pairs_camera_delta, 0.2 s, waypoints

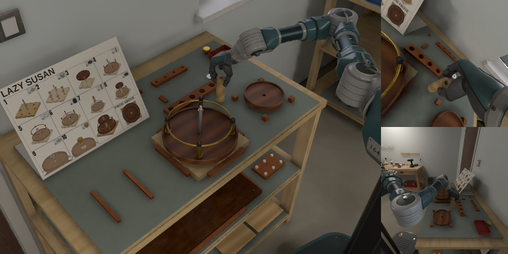R 105 -163 1513, 0 72 70, -77 -45 46, 22, tips 16 26 124, 23 62 126, 6 64 125, -10 43 56, -22 42 51. Base. Camera 1066, 0 -71 -70

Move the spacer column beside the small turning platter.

position x=-1 y=+1 z=+1 rotation rx=+0.1 ry=-0.1 rz=+0.1 grip=-15 thumb thumb_x=+0 thumb_y=+15 thumb_z=-4 index index_x=-1 index_y=-10 index_z=-4 middle middle_x=+0 middle_y=-6 middle_z=-2 ring ring_x=+0 ring_y=+0 ring_z=+0 little little_x=+0 little_y=+0 little_z=+0 | base forward=+0 left=+0 turn_left=+0.0
